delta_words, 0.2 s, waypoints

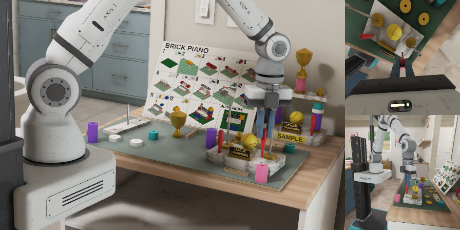R 258 447 1399, 1 100 0, 99 -1 12, 13. Base. Camera 568, 1 28 96, 100 -5 0

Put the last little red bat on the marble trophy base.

R down 5 near 1 tipaway 0 close 4 B500500500
